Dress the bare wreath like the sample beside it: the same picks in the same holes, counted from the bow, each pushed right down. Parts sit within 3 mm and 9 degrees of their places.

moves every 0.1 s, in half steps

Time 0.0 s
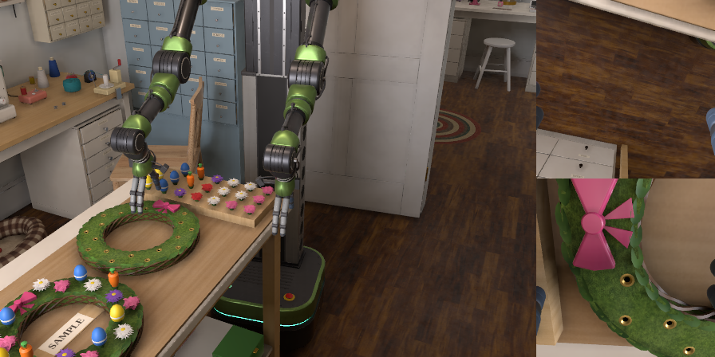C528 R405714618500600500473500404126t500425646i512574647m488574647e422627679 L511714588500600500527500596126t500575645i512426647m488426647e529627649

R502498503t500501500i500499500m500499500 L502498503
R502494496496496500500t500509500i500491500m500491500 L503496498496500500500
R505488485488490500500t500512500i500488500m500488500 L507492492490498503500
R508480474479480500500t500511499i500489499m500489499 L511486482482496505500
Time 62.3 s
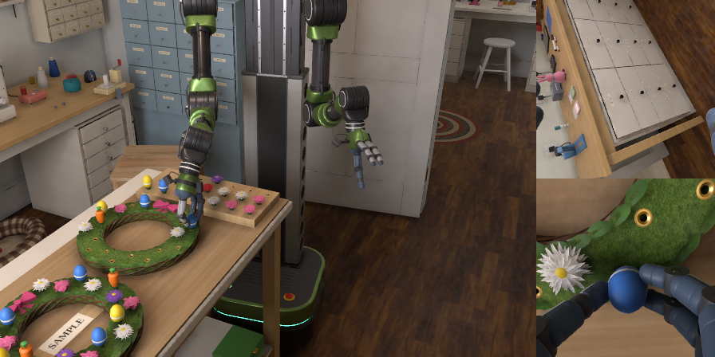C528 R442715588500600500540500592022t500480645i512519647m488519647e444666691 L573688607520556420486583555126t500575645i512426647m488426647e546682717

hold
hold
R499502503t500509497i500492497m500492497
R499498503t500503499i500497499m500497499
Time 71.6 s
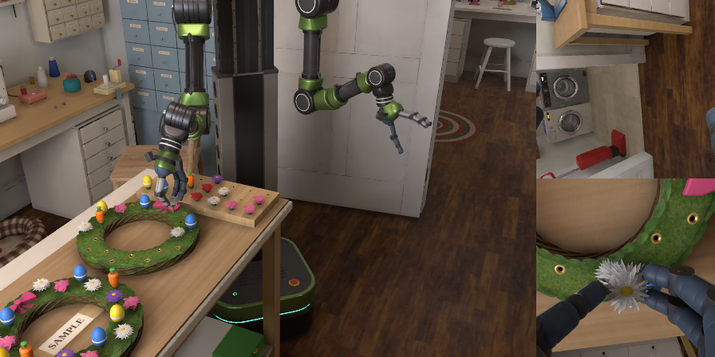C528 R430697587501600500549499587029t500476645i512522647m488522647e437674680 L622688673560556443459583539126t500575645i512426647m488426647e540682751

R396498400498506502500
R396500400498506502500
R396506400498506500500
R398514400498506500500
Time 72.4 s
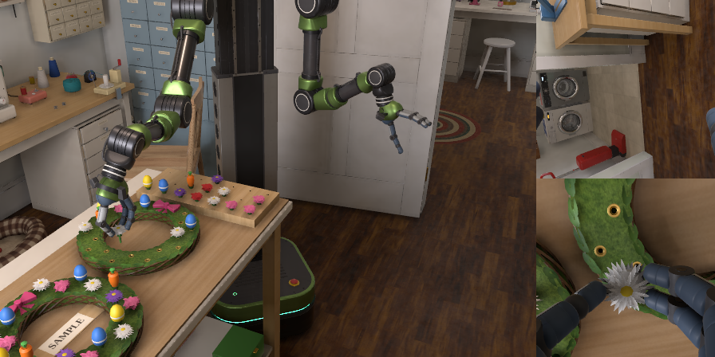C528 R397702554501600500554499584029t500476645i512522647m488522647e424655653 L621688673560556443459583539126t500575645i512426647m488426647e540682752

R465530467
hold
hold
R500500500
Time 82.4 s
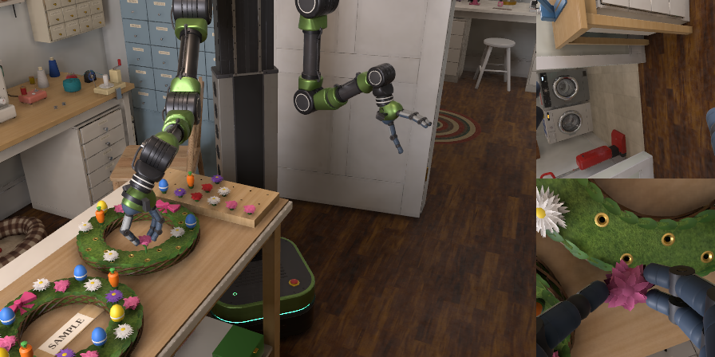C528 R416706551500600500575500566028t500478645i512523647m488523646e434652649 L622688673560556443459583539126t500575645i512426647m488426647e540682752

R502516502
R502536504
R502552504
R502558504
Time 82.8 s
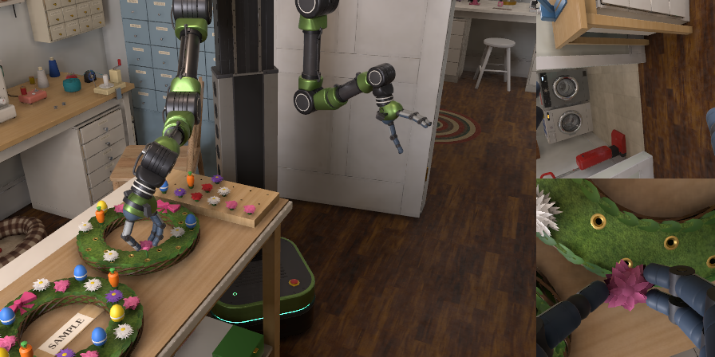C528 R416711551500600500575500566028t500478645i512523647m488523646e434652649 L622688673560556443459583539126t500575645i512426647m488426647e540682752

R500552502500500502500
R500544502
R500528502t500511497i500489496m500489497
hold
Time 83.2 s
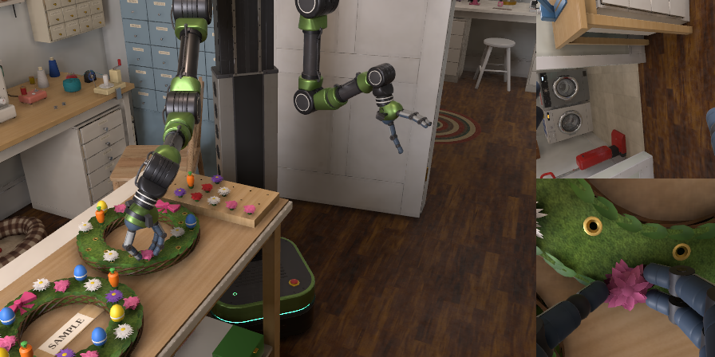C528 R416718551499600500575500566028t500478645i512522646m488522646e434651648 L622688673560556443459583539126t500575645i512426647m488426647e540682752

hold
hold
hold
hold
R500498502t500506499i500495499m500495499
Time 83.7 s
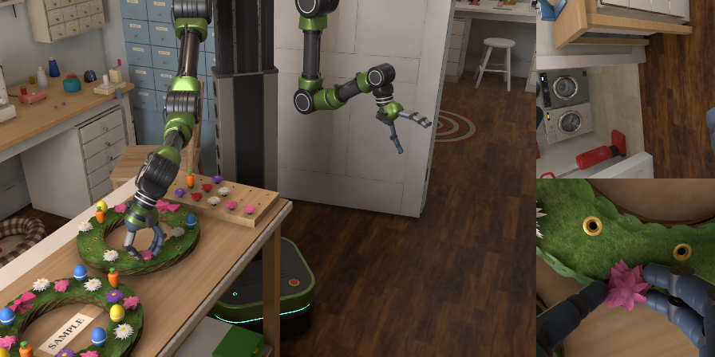C528 R416718551499600500575501566028t500477645i512522646m488522646e434651648 L622688674560556443459583539126t500575645i512426647m488426647e540682752

R500494502500500498500t500499500i500500501m500499500
R500482502t500499500i500501500m500502500
R500468504t500498500i500503500m500503500
R500450502t500497500i500504500m500504500
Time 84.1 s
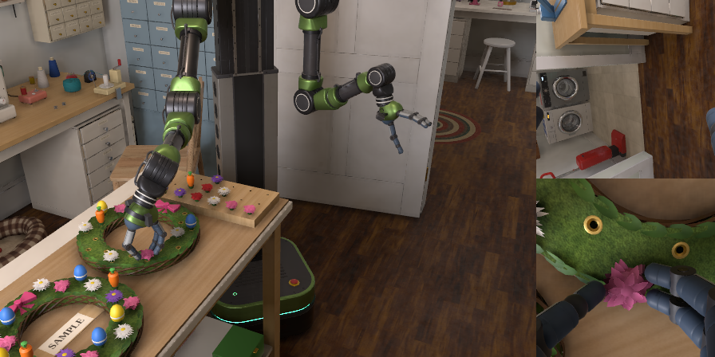C528 R416717551500600500575500566031t500475645i512524647m488523647e434651648 L622688673560556443459583539126t500575645i512426647m488426647e540682752

R502440508t500492500i500508500m500508500
R511442524t500491500i500508500m500509500
R522448549i500507500
R539460578
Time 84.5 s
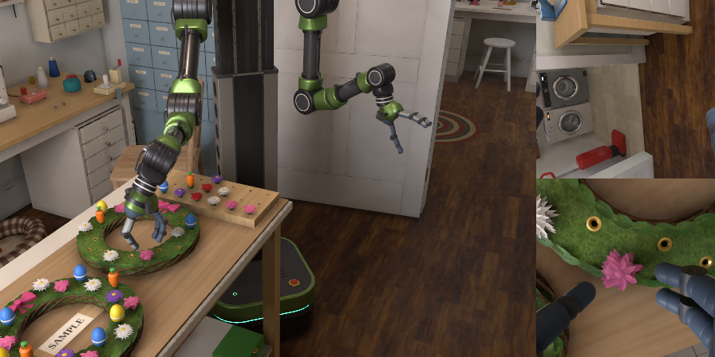C528 R417709552500600500575500566047t500467645i512531647m488532647e434654651 L622688673560556443459583539126t500575645i512426647m488426647e540682752

R550468602
R559478620
R563484629
R565490633
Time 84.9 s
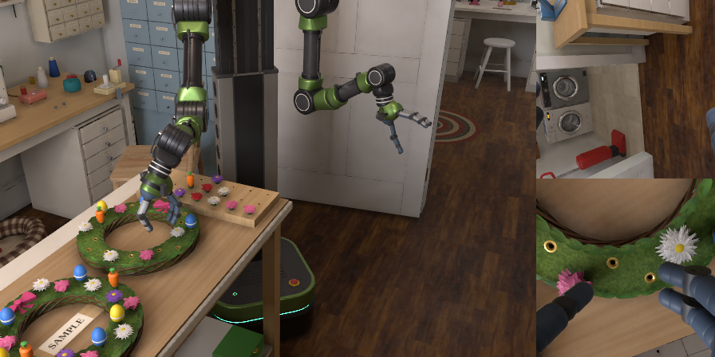C528 R425704566500600499575500566051t500465645i512534647m488534647e438666666 L622688673560556443459583539126t500575645i512426647m488426647e540682752

R565494635
R565498635
R565500635
R565500633
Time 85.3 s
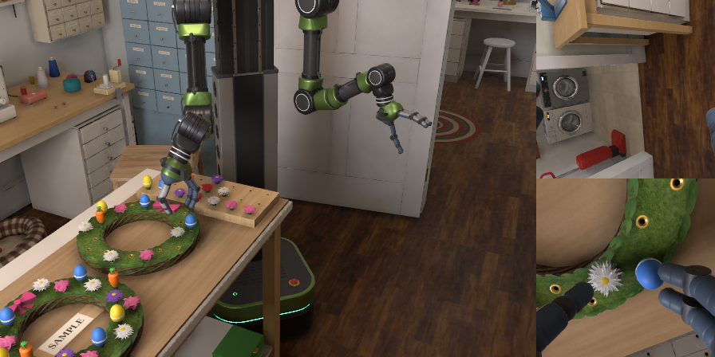C528 R435703586500600499575500566051t500465645i512534647m488534647e441675683 L622688673560556443459583539126t500575645i512426647m488426647e540682752

R565500633
R565500633
R565500633
R565500633
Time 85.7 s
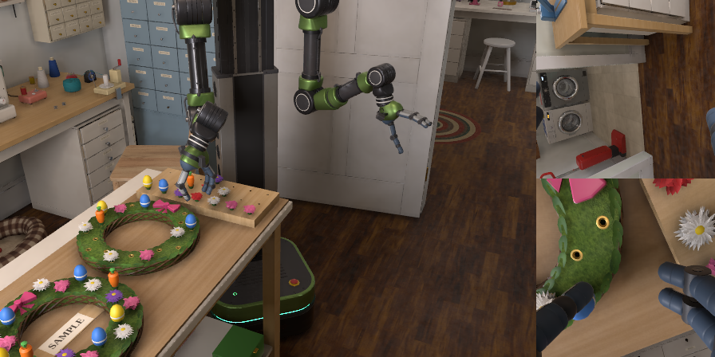C528 R445703607500600499575501566051t500465645i512534647m488534647e441680699 L622688673560556443459583539126t500575645i512426647m488426647e540682751

R563502633
R563506631
R559508626
R552510608
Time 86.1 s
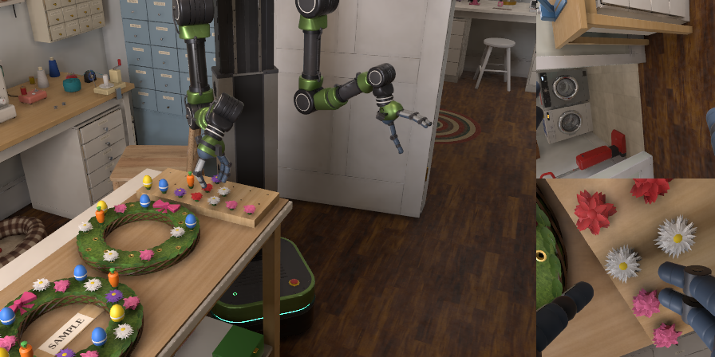C528 R456704626500600499575501566051t500465645i512534647m488534647e439682714 L622688673560556443459583539126t500575645i512426647m488426647e540682751

R541510588
R526508557
R513504531
hold
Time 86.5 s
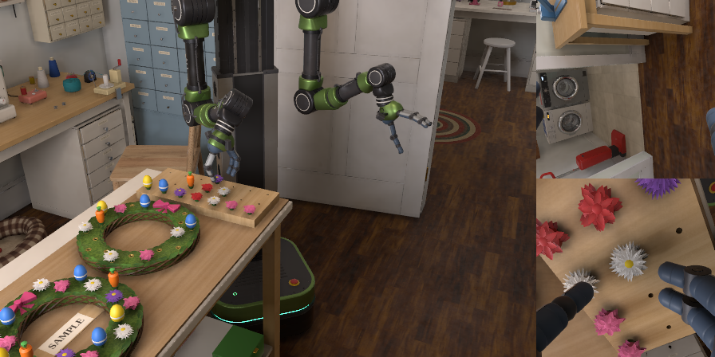C528 R462705639500600499575500566051t500465645i512534647m488534647e435682721 L622688674560556443459583539126t500575645i512426647m488426647e540682751

hold
hold
R500532502500502500500t500504500i500496500m500496500
R500562502t500505500i500495500m500495500
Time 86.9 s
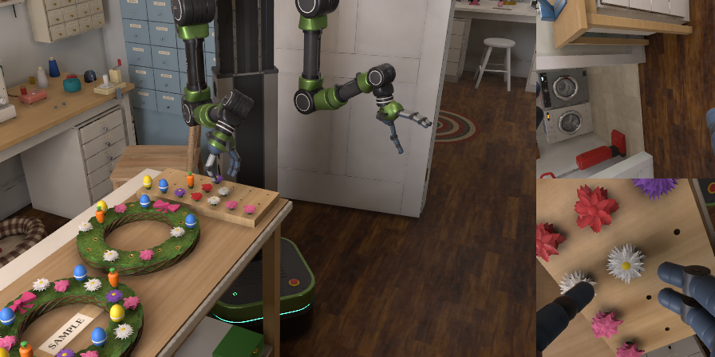C528 R463707640500600500575500566048t500467645i512532647m488532647e435682721 L622688673560556443459583539126t500575645i512426647m488426647e540682751

R498580502i500495500m500495500
R498576502t500505500i500495500m500495500
R498552502t500505500i500495500m500495500
Rt500505500i500495500m500495500
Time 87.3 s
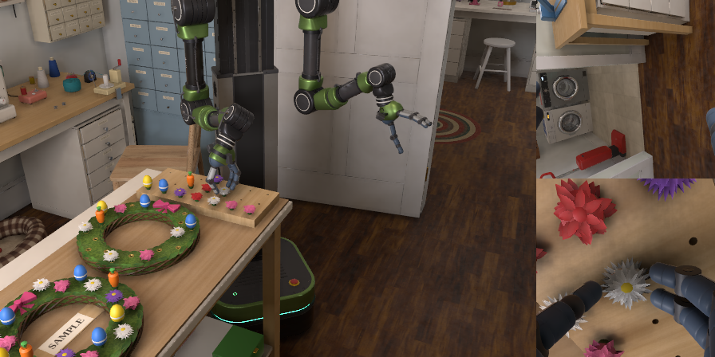C528 R462718640500600500576500565036t500473645i512526647m488526647e433681724 L622688673560556443459583539126t500575645i512426647m488426647e540682751

R500510502t500505500i500495500m500495500
Rt500505500i500495500m500495500
R500496502t500499500i500498500m500495500
R500488502t500502499m500498499
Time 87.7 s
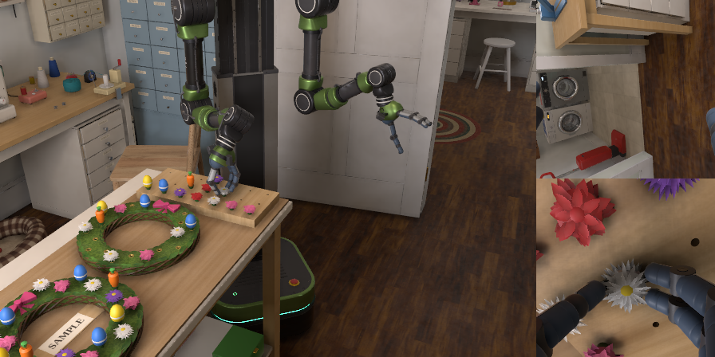C528 R463718640500600500576500565031t500474646i512523647m488522647e433681724 L622688673560556443459583539126t500575645i512426647m488426647e540682751

R500476502t500508497i500495498m500495498
R498462502t500514496i500491497m500493497
R498452502t500512497
R496444500m500492498
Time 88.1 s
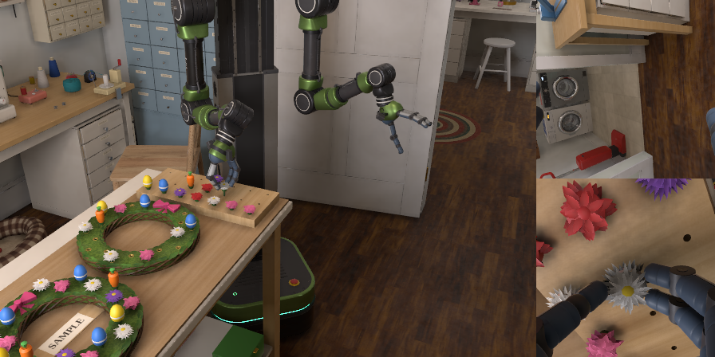C528 R463713640500600500576500565028t500477645i512523646m488523646e434682723 L622688673560556443459583539126t500575645i512426647m488426647e540682751

R484436497500502500500t500510497
R466428493500506500500m500491498
R436426487500510500500
R407430480500512500500t500511497i500491498
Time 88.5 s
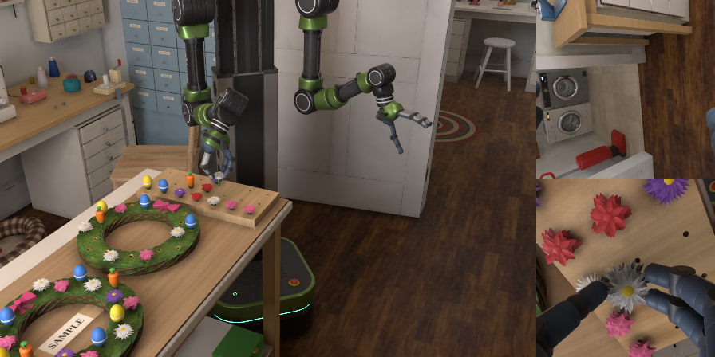C528 R459704639500600500577500564028t500477645i512523646m488523646e435682721 L622688673560556443459583539126t500575645i512426647m488426647e540682751

R383444475500512500500
R369458473502512500500i500490497m500490497
R363472471500514502500t500511496
R359482468500514502500
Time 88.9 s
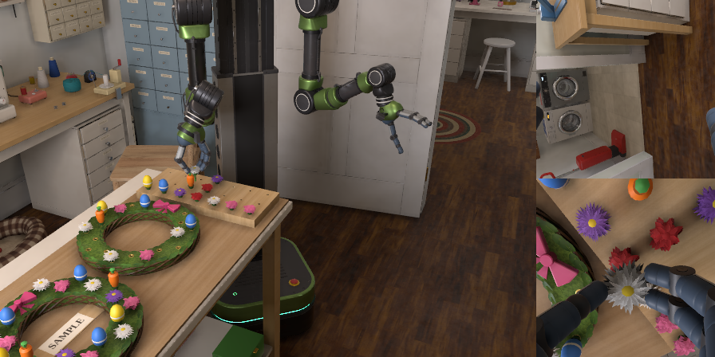C528 R438696634501600500582499558028t500477645i512523646m488522646e437682719 L622688673560556443459583539126t500575645i512426647m488426647e540682751

R359490468500514502500
R357496468500514502500
R357500468500514502500
R357502468498514502500
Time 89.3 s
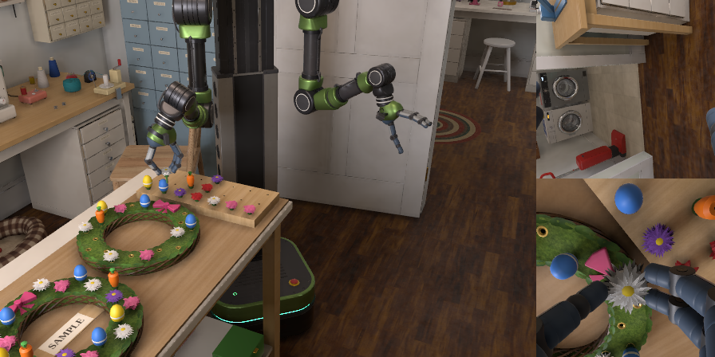C528 R416695629501600501586499551028t500477644i512523646m488522646e437682714 L622688673560556443459583539126t500575645i512426647m488426647e540682751

R359506468498514502500
R363506471498512502500
R381508473500512502500
R405508480
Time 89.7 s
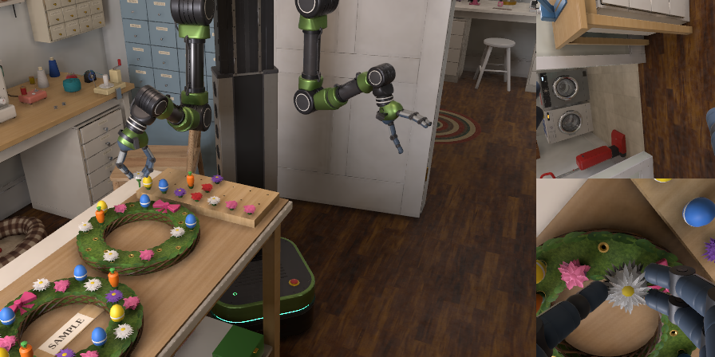C528 R396696625501600500589499545028t500477644i512523646m488522646e434681706 L622688673560556443459583539126t500575645i512426647m488426647e540682751

R440506488500506502500
R468504495
hold
hold
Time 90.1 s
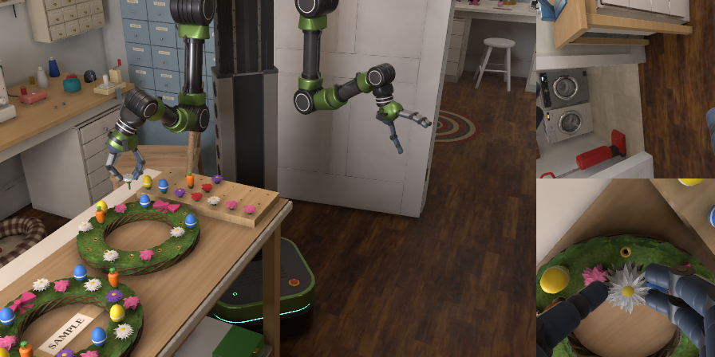C528 R390697624500600501590500544028t500477644i512523646m488522646e432680703 L622688673560556443459583539126t500575645i512426647m488426647e540682751

hold
hold
R500526502
R502552502498500500500
R502574502
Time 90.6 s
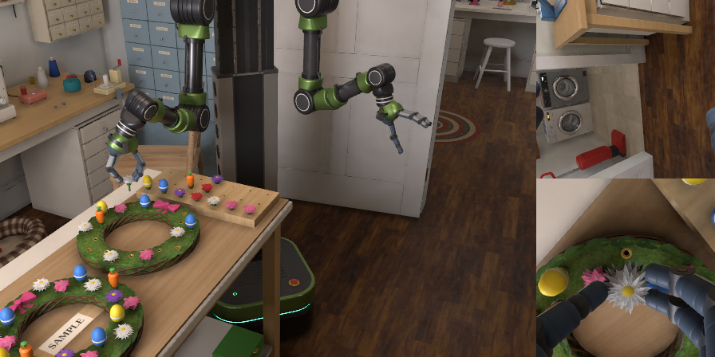C528 R390700624500600500590500544028t500477644i512523646m488522646e432681705 L622688673560556443459583539126t500575645i512426647m488426647e540682751

R502580502
R500578502
R500570502
R500558502
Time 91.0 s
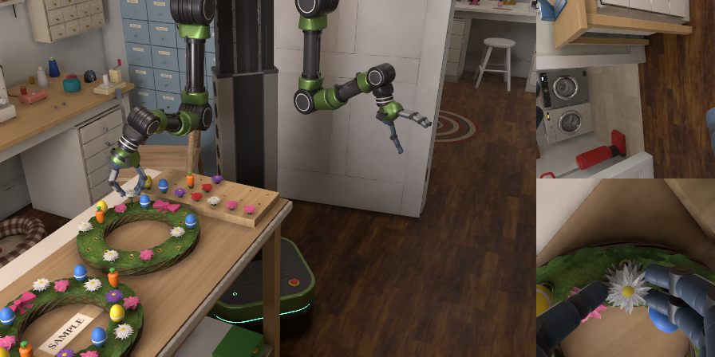C528 R390712624500600500590500544028t500477644i512523646m488522646e434681709 L622688673560556443459583539126t500575645i512426647m488426647e540682751

R500546502
R500530502
hold
hold
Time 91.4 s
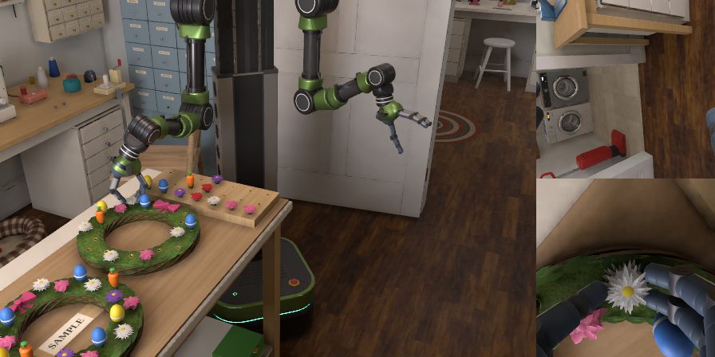C528 R390718624500600500590500544028t500477644i512523646m488522646e434681711 L622688673560556443459583539126t500575645i512426647m488426647e540682751

hold
hold
R500500502t500508498i500493498m500493498
R500494502t500503499i500498499m500498499
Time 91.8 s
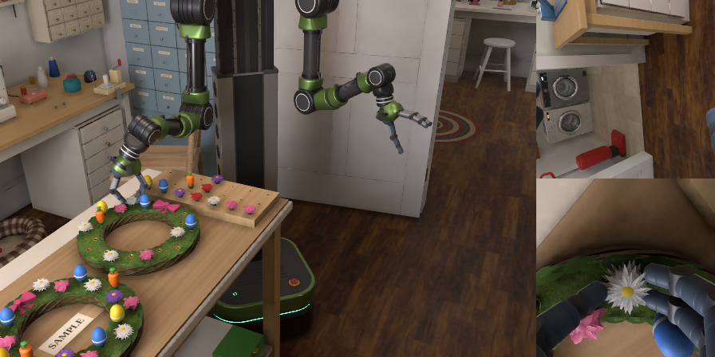C528 R390718624500600500590500544028t500477644i512522646m488522646e434681711 L622688673560556443459583539126t500575645i512426647m488426647e540682751

R500484502t500499500i500501500m500501500
R500470502t500498500i500502500m500502500
R500452502t500497500i500503500m500503500
R500440506t500496500i500504500m500504500
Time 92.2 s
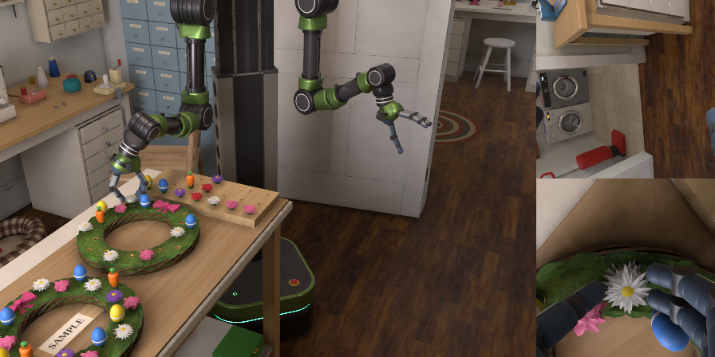C528 R390716624500600500590500544032t500475645i512524646m488524646e434681710 L622688673560556443459583539126t500575645i512426647m488426647e540682751

R505432520500506500500t500495500i500506500m500506500
R510432542502514500500
R517444573502520500500t500497500
R522458597502524498500
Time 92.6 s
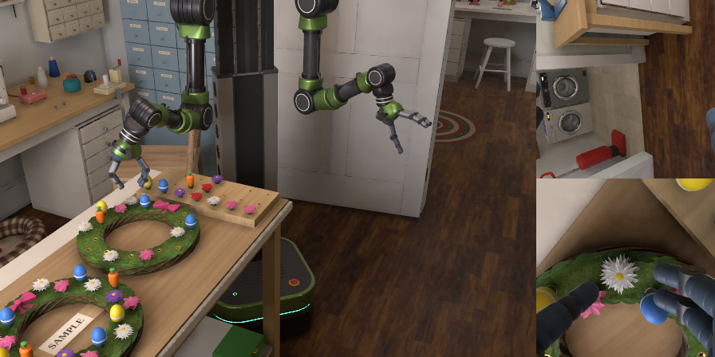C528 R391705628500600500592500539044t500470645i512530646m488530646e434681711 L622688673560556443459583539126t500575645i512426647m488426647e540682751

R526476611500526500500t500499501
R528490613500526500500t500499501
R524500605500524500500
R520506591502522500500
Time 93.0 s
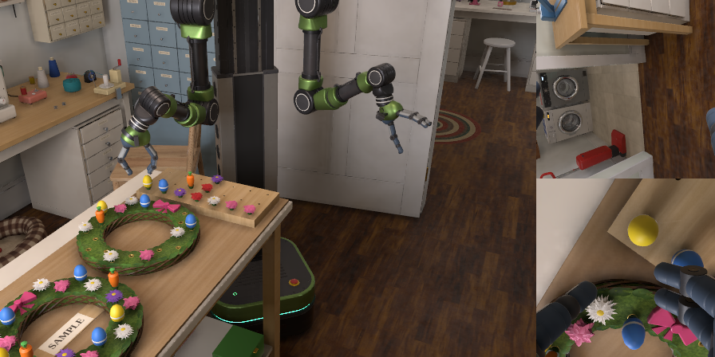C528 R395702645500600500596500526045t500468646i512531646m488530646e439682724 L622688674560556443459583539126t500575645i512426647m488426647e540682751

R514506563
hold
hold
hold
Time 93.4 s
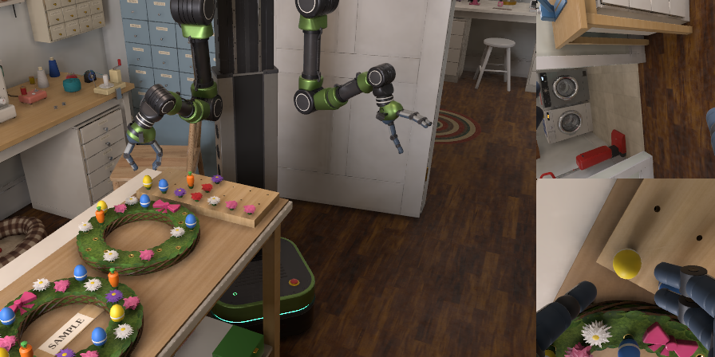C528 R397703652500600500598500520046t500468646i512531646m488530646e441681730 L622688673560556443459583539126t500575645i512426647m488426647e540682751

hold
R500500502
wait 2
R500502502
hold
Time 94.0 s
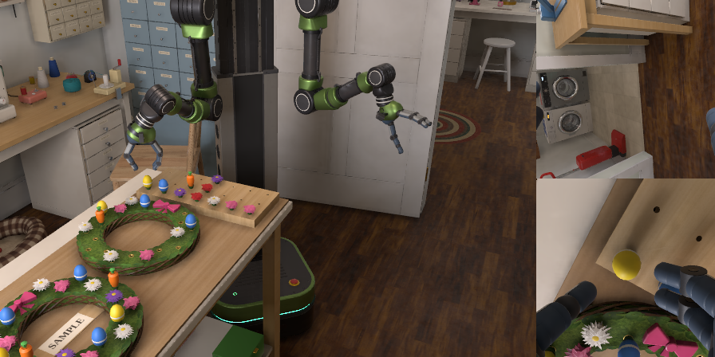C528 R397703652500600501598500520046t500468646i512531646m488530646e441681730 L622688673560556443459583539126t500575645i512426647m488426647e540682751

hold
hold
hold
R498530504498502498500t500505500i500496500m500496500
R496560504
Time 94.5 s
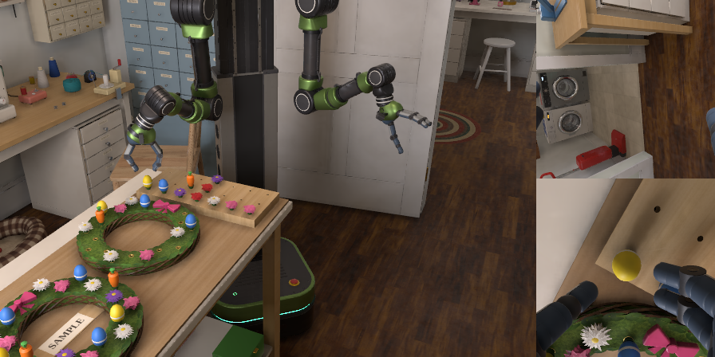C528 R397704652500600500598500520044t500469646i512530646m488530646e442681731 L622688673560556443459583539126t500575645i512426647m488426647e540682751

R498576504t500505500i500496500m500496500
R498572504t500505500i500496500m500496500
R500550502t500505500i500496500m500496500
Rt500505500i500496500m500496500
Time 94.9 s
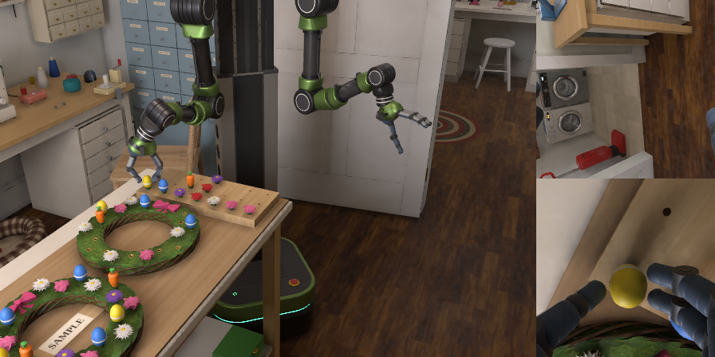C528 R397715653501600500598499519031t500476646i512524646m488524646e443680734 L622688673560556443459583539126t500575645i512426647m488426647e540682751

Rt500505500i500496500m500496500
Rt500505500i500496500m500496500
R498496502t500503500i500496500m500501500
R498488502t500500499i500499500m500501500
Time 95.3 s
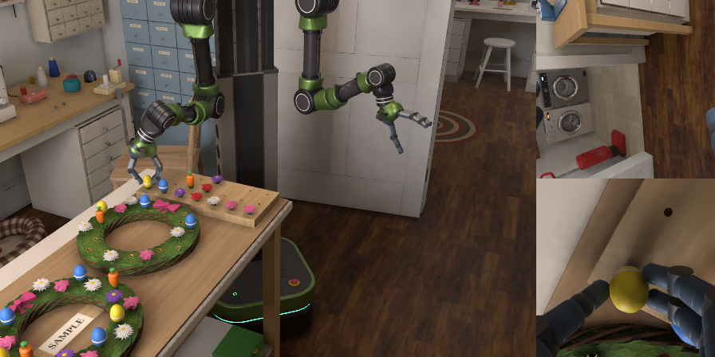C528 R397716653501600500598499519025t500479646i512521646m488522646e443680735 L622688673560556443459583539126t500575645i512426647m488426647e540682751

R498476502t500506498i500497499m500496499
R500462502t500511496i500493498m500492498
R500452502t500510497
R500444500
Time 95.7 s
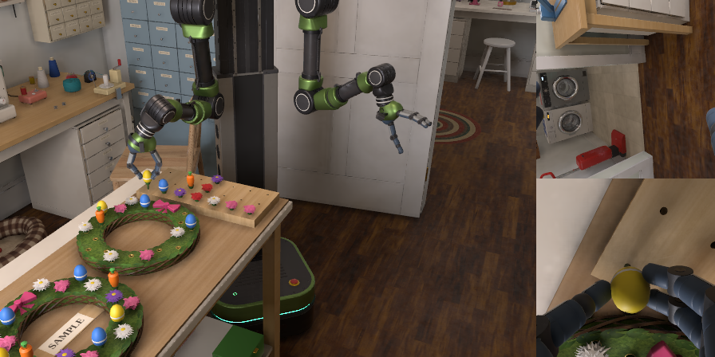C528 R397711653501600500598499519023t500481645i512521646m488522646e443680734 L622688673560556443459583539126t500575645i512426647m488426647e540682751

R500434490500494500500m500492498
R501424472500490500500i500492498
R504424440500484500500t500509497
R508432408500480500500
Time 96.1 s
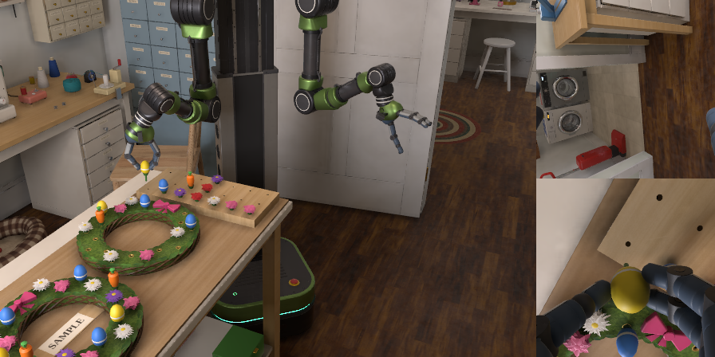C528 R397701649500600500597500523023t500481645i512521646m488522646e440681727 L622688674560556443459583539126t500575645i512426647m488426647e540682751

R511452382500476500500m500492498
R511470366500474500500
R512484360500474500500t500510497m500491498
R512492356500476500500i500491497
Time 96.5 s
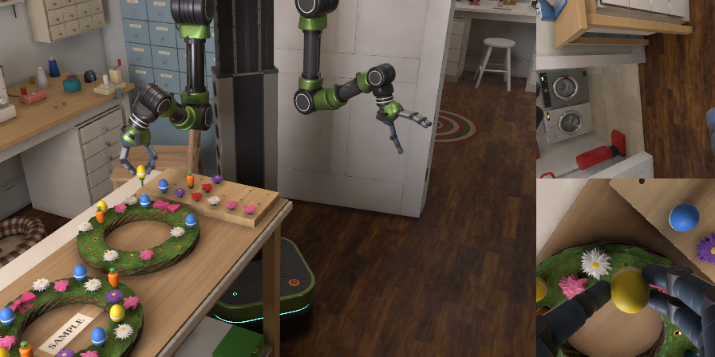C528 R399695627500600500593500537023t500481645i512521646m488522646e434681709 L622688673560556443459583539126t500575645i512426647m488426647e540682751

R512496356498476500500t500511496
R514498356498476500500t500512496i500490497m500490497
R514498356498474498500
R514498356498474500500
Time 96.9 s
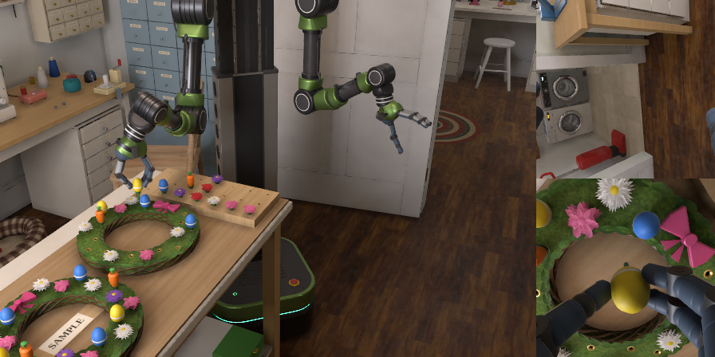C528 R400695604501600501587499549023t500482645i512521646m488522647e431678691 L622688673560556443459583539126t500575645i512426647m488426647e540682751

R512498356498474500500t500511496
R514500356498476500500
R514502356498476500500
R514506356498476500500
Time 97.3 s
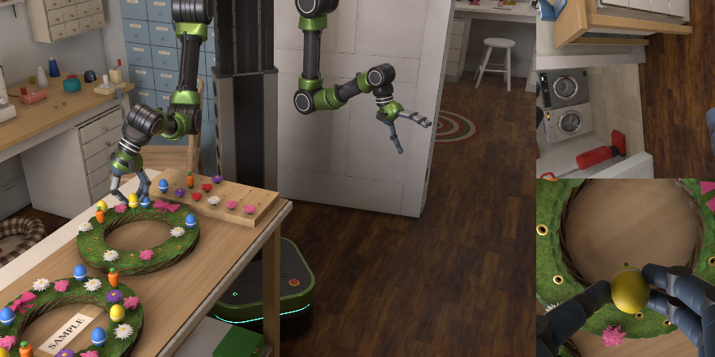C528 R402695582501600501580499560023t500482645i512521646m488522647e429671674 L622688673560556443459583539126t500575645i512426647m488426647e540682751

R512514358498476500500
R511522364498476500500
R511530386496478500500
R507530412496482500500
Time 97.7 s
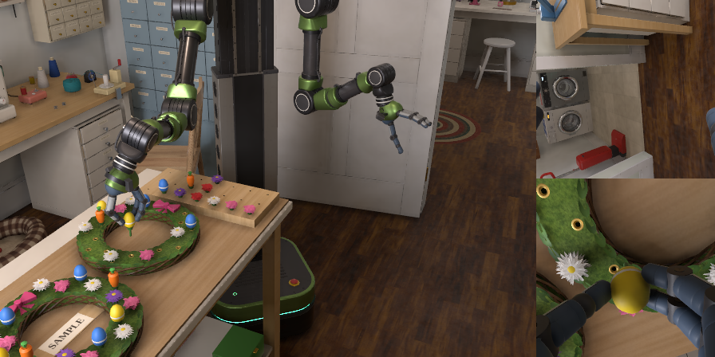C528 R404699561501600501572499570023t500482645i512521646m488522647e428660658 L622688673560556443459583539126t500575645i512426647m488426647e540682752

R504522448
R503512474
hold
hold
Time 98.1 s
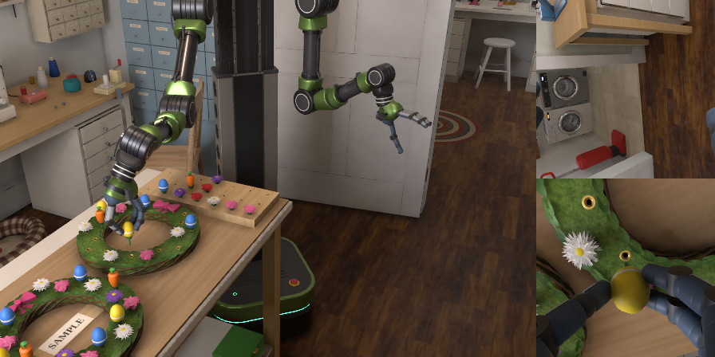C528 R404701556501600500569500572023t500482645i512521646m488522647e428656654 L621688673560556443459583539126t500575645i512426647m488426647e540682752

hold
R500500502500500500500
hold
hold
R500524502
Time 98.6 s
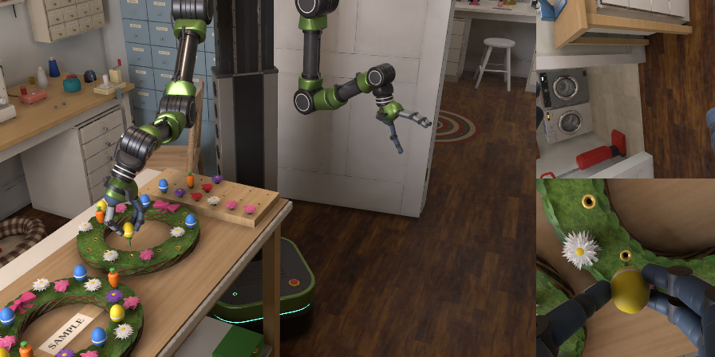C528 R404702556501600500569500572023t500482645i512521646m488522647e428656654 L622688673560556443459583539126t500575645i512426647m488426647e540682752

R500548502
R500566504500500502500
R500564504
R502556502
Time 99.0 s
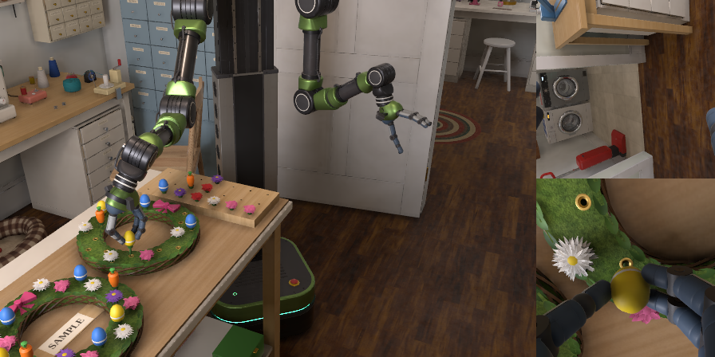C528 R404710556500600500569500572023t500482645i512521646m488522647e428657654 L622688673560556443459583539126t500575645i512426647m488426647e540682752

R502544502
R500528502
R500514504
hold
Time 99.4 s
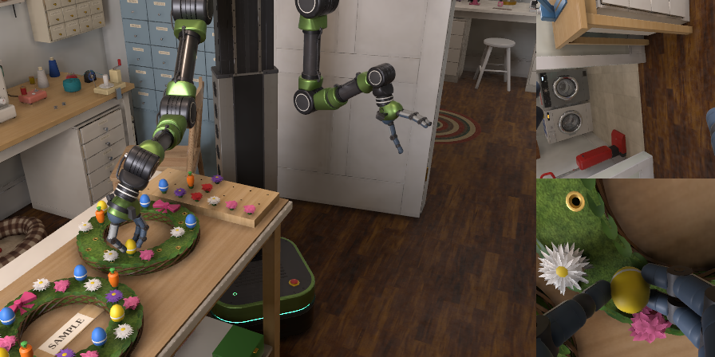C528 R404715556500600500569500572023t500482645i512521646m488522646e428657655 L622688673560556443459583539126t500575645i512426647m488426647e540682752

hold
hold
R500500502t500508498i500492498m500492498
R500494502500500498500t500503499i500497499m500497499
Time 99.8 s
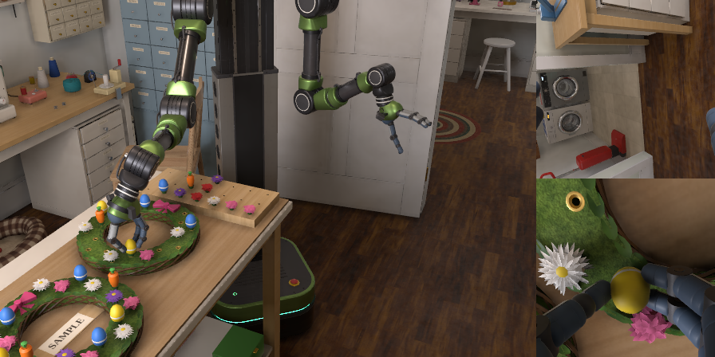C528 R404715556500600500569500572023t500481645i512521646m488522646e428657655 L622688673560556443459583539126t500575645i512426647m488426647e540682752

R500482502t500499500i500501500m500501500
R500468504t500498500i500502500m500502500
R500452502500500500500t500497500i500503500m500503500
R502442508t500496500i500504500m500504500
